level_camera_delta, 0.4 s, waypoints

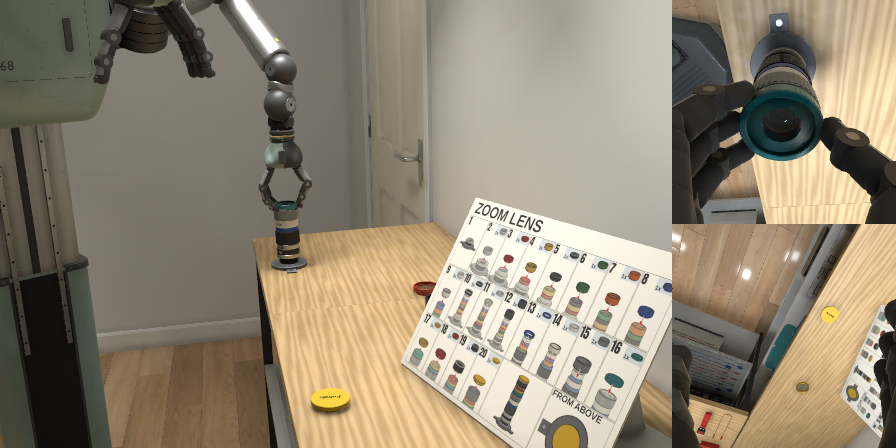R -256 15 1001, 0 100 0, 77 0 64, 126, tips 0 -75 145, 23 74 147, 0 74 147, -23 74 147. L -137 351 1654, 0 100 0, 100 0 1, 50, tips 0 33 144, 23 -28 146, 0 -35 147, -23 -27 146. Base. Camera 1363, -1 24 97, 100 5 0

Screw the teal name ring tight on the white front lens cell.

R500500500 L500500499500562500485t500487497i500505499m500514497r500503499 B500500500
